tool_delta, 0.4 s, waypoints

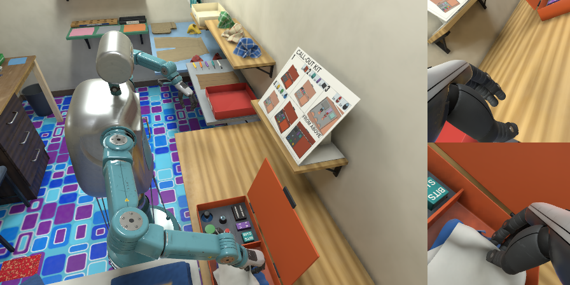R 122 942 401, -6 100 -1, 99 6 15, 0, tips 16 42 123, 23 57 125, 4 56 124. L -143 824 1219, 5 99 -12, -89 10 45, 39, tips 15 -20 124, 21 -74 125, 4 -74 126. Base. Camera 1012, 0 66 75, 100 0 0

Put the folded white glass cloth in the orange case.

R501515520495500500500t502522489i497484493m500492497 L500500500500500502500t500500500i500500500m500500500 B500500500
